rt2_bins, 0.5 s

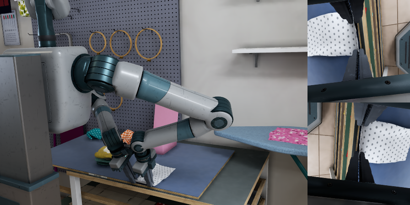R 361 -223 29, 41 10 -91, 91 -2 41, 4. L 360 -132 26, 40 -11 -91, -92 -2 -40, 4. Base. Camera -728 -898 657, 85 50 -20, 50 -87 -4

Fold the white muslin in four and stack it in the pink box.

0 128 128 129 127 129 128 255 128 128 129 128 128 128 242 128 128 128
